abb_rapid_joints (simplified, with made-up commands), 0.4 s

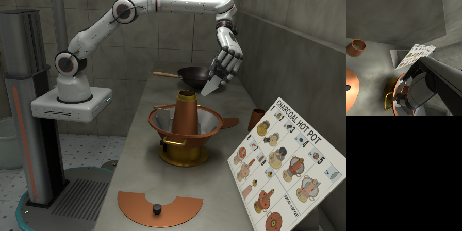R joints -4 42 49 -69 104 12, 739 -85 266, -39 -18 -91, 65 -75 -13, 29, tips 22 32 177, 21 101 178, 9 63 91, -15 60 82, -31 59 74. Torso joints 475. Base. Camera 722 -1215 593, -13 90 -41, 99 16 4
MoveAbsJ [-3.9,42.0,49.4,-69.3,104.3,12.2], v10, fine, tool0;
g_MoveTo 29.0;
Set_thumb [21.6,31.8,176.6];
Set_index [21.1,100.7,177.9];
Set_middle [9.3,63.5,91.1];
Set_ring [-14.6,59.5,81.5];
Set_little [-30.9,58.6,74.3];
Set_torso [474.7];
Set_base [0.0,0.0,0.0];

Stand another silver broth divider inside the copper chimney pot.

MoveAbsJ [0.4,37.0,56.9,-62.3,88.0,1.7], v150, fine, tool0;
g_MoveTo 13.9;
Set_thumb [21.3,38.2,175.1];
Set_index [21.9,93.5,176.7];
Set_middle [9.3,63.5,91.0];
Set_ring [-14.9,59.9,81.1];
Set_little [-30.3,58.5,74.3];
Set_base [0.0,0.1,0.0];
